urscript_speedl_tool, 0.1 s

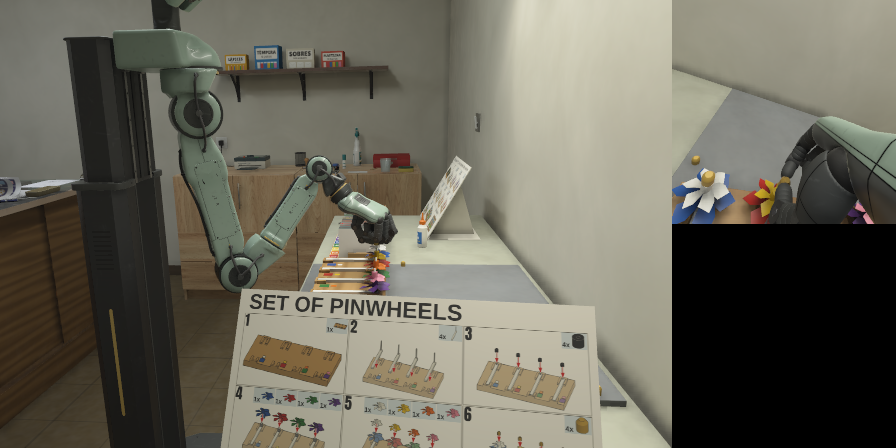R 104 383 1411, 15 98 16, 90 -7 -43, 1, tips 22 41 128, 24 68 130, 8 54 76, -13 51 67. Base. Camera 498, -1 22 98, 100 2 0

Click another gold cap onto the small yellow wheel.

speedl(in_tool([0.009, 0.005, 0.004, 0.00, 0.00, 0.00]), a=5)
rq_move(255)
set_thumb([0.000, 0.000, 0.000])
set_index([0.000, 0.000, 0.000])
set_middle([0.000, 0.000, 0.000])
set_ring([0.000, 0.000, 0.000])
set_base([0.000, 0.000, 0.00])
